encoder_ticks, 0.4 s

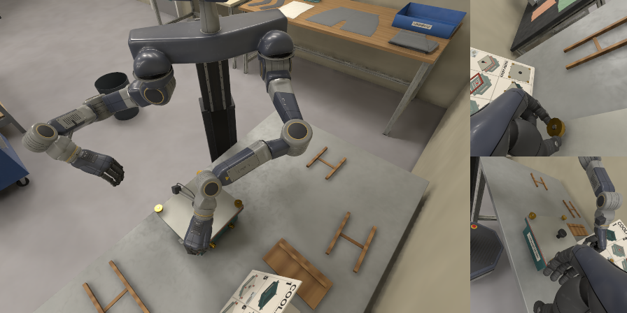R joints 107 70 -69 95 109 -109 -80, 267 -434 242, 0 -1 -100, 26 97 -1, 40, tips 15 19 124, 21 74 126, 4 74 125, -13 75 122, -28 76 109. L joints -9 75 -91 61 50 -55 48, 535 -181 124, 0 1 -100, -83 56 0, 9, tips 17 -31 124, 15 -65 125, 6 -44 62, -10 -43 56, -22 -42 51. Torso joints 675. Base. Camera 857 -86 916, -64 10 -76, 22 97 -5
3264,2843,1263,3130,3293,804,1137,40,15,19,124,21,74,126,4,74,125,-13,75,122,-28,76,109,1942,2904,1013,2745,2620,1424,2595,9,17,-31,124,15,-65,125,6,-44,62,-10,-43,56,-22,-42,51,675,0,0,2048

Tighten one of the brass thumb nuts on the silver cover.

3265,2842,1263,3126,3293,803,1133,40,15,19,124,21,74,126,4,73,125,-13,75,122,-28,77,109,1939,2902,1020,2740,2650,1450,2526,0,17,-61,111,21,-34,111,6,-45,62,-10,-43,55,-21,-42,52,675,0,0,2048
